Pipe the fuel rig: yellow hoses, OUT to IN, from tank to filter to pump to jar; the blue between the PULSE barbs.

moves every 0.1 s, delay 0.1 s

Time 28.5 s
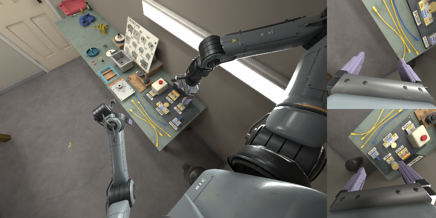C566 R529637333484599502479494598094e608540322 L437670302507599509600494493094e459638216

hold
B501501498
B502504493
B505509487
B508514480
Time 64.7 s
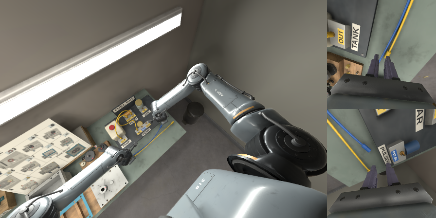C566 R505717323513596526450484585028e542596329 L440722253486599504573513433019e409605209

R529509494505491484500 L496502484485508509500
R526509495505491483500 L497502486486508509500
R519507498505492484500 L497502490486507509500
R513505499504493486500 L496503493487506508500
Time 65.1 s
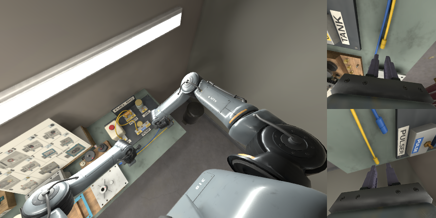C566 R518721321532588536436492576028e535603323 L438722246472595485562507422019e417607219

R508502501503495490500 L498503497491505506500
R502501501502497494500 L498501499494503504500
R500501500501499497500
hold
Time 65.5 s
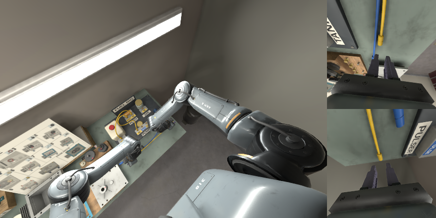C566 R522722321542580542429500571028e528608316 L436723243461589474556500417019e426610226

hold
hold
R500505501 L499505499500499500500
R500511501 L498510498500497500500
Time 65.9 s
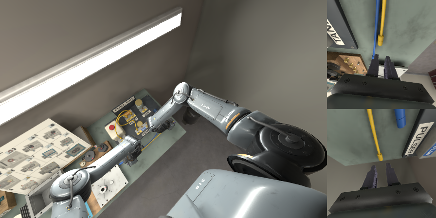C566 R522722321543580543429500571028e528609316 L436723244461588474556500417019e427610226

R501515500 L498513498500496500500
R500516500 L499515499500497500500
R500513500 L499513501
R500509500 L498509504
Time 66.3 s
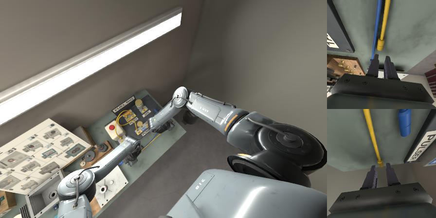C566 R522729321543580543429500571028e527612313 L436729243462588471560500420019e429614226

L499505506
R500501500 L502502508
L507500510
L511501511
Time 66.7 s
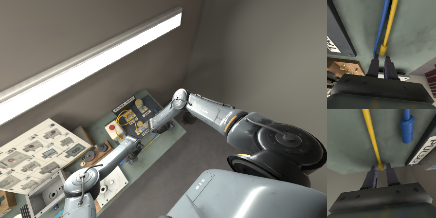C566 R522731321543580543429500571028e527614311 L436731246462588471560500420019e432615227

L513501510
L512500508
L509500507
L506500505
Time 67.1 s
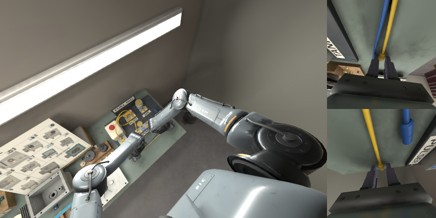C566 R522731321543580543429500571028e527614311 L441731250462588472560500420019e437616230

hold
L501500501
R500500500500500500472 L500500500500500500481
hold
hold
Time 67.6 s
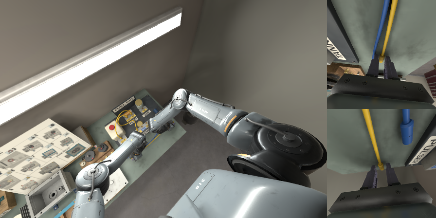C566 R522731321543580543429500571028e527614311 L442731251462588472560500420019e439616231

hold
hold
hold
hold
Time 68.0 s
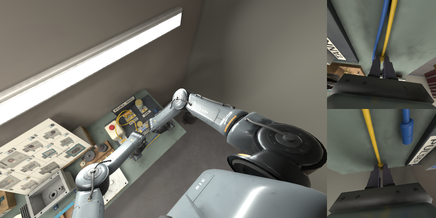C566 R522731321543580543429500571012e527614311 L442731251462588472560500420013e439616230

hold
R499497500499502502500 L500495501503498499500
R498493500499504506500 L501489502506497498500
R494488502498506510500 L502483507509495495500
R492483503496507514500 L503479511512494493500
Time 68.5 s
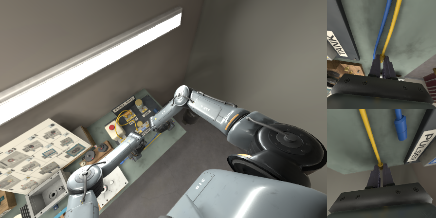C566 R521728321539583540432496574012e529612314 L443728251465591476562503422013e435614229

R486480505496508516500 L504479515514493493500
R483481506496509516500 L505482519514492493500
R481483507496509516500 L506486522514492492500
R479485508496509517500 L506489525515492492500
